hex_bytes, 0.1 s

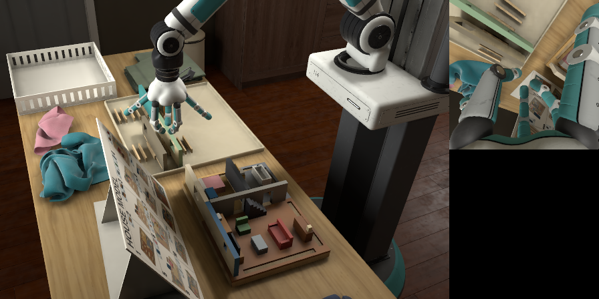R -131 702 1041, -4 100 0, 3 0 -100, 24, tips 0 -20 147, 111 -36 131, 12 16 147, -12 16 146, -112 -36 130. Base. Camera 867, 2 60 80, 100 -3 0

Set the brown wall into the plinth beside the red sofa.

79478F8058157F09D0D93800800800800800800800800800800800800800800800800800800
